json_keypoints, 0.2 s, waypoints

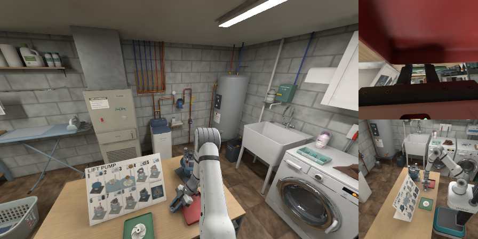R 450 14 18, -13 75 -65, -98 -18 -1, 24. Base. Camera 12 120 780, 87 -29 -39, -32 -95 0
{"arm": {"points": [465.3, -76.2, 95.6, 471.7, 17.9, 18.3, 428.3, 10.1, 17.8]}, "base": [0.0, 0.0, 0.000]}

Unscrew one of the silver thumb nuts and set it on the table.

{"arm": {"points": [464.5, -75.7, 93.7, 459.0, 16.1, 16.0, 439.4, 12.6, 15.7]}, "base": [0.0, 0.1, -0.001]}
